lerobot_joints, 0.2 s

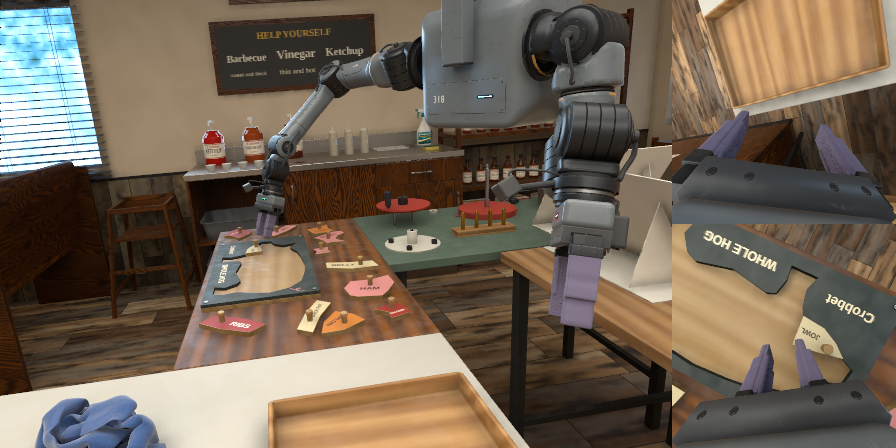R joints 64 95 -108 93 -24 6 -103, 339 -616 87, 37 7 -93, 20 -98 0, 32. L joints 6 6 26 121 17 -108 87, 433 468 233, 34 13 -93, -73 -59 -35, 94. Torso joints 516. Base. Camera 911 740 487, -51 -82 -26, -83 55 -7
{"right_j1.pos": 63.5, "right_j2.pos": 95.3, "right_j3.pos": -107.9, "right_j4.pos": 92.7, "right_j5.pos": -24.4, "right_j6.pos": 5.7, "right_j7.pos": -103.2, "right_grip.pos": 34, "left_j1.pos": 5.5, "left_j2.pos": 6.1, "left_j3.pos": 26.2, "left_j4.pos": 120.9, "left_j5.pos": 16.6, "left_j6.pos": -107.8, "left_j7.pos": 86.5, "left_grip.pos": 100, "t1.pos": 516.3, "forward.pos": 0.0, "left.pos": 0.0, "turn_left.pos": 0.0}

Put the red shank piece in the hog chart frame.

{"right_j1.pos": 62.0, "right_j2.pos": 95.9, "right_j3.pos": -106.6, "right_j4.pos": 100.4, "right_j5.pos": -24.9, "right_j6.pos": 1.8, "right_j7.pos": -106.2, "right_grip.pos": 34, "left_j1.pos": 5.5, "left_j2.pos": 6.1, "left_j3.pos": 26.2, "left_j4.pos": 120.9, "left_j5.pos": 16.6, "left_j6.pos": -107.8, "left_j7.pos": 86.6, "left_grip.pos": 100, "t1.pos": 516.3, "forward.pos": 0.0, "left.pos": 0.0, "turn_left.pos": 0.0}
